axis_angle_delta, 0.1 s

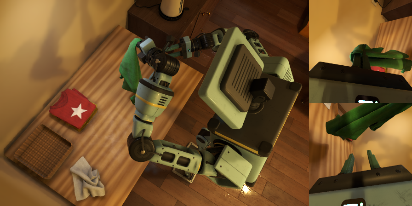R 519 -123 328, 65 73 -23, 34 0 94, 40. L 582 66 567, 80 -35 -49, -53 0 -85, 3. Base. Camera 265 567 1412, 13 -36 -92, -82 -56 10

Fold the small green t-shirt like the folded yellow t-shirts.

right position: 0.8 1.2 0.6; rotation: 0.66 0.75 -0.03 7.9
left position: 0.0 0.0 0.0; rotation: 0.70 -0.45 -0.56 0.1; gripper: 0.0
